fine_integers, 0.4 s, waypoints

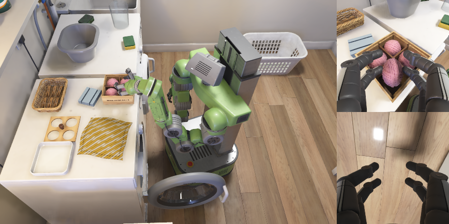R 9 -482 209, -1 -3 -100, 99 -17 0, 50, tips 18 -33 146, 18 33 147, -18 33 147, -18 -33 146. L 460 -86 954, 37 -77 -53, -90 -43 0, 38, tips 18 27 147, 18 -27 146, -18 -27 146, -18 27 147. Base. Camera 584 843 1914, -22 -57 -79, -93 36 0
921,-48189,20898,23881,20096,-379,5040,1842,-3349,14641,1842,3290,14691,-1842,3291,14691,-1842,-3284,14633,46046,-8572,95409,20026,-12666,11189,3780,1844,2682,14672,1842,-2698,14645,-1842,-2667,14648,-1842,2691,14657,0,0,0

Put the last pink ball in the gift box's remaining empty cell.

899,-48168,20919,23755,20272,-319,5056,1842,-3287,14676,1842,3290,14681,-1842,3291,14680,-1842,-3318,14681,45987,-8536,93578,19945,-12750,11149,3837,1843,2738,14685,1842,-2705,14632,-1842,-1502,14356,-1842,1654,14414,-19,-72,-1
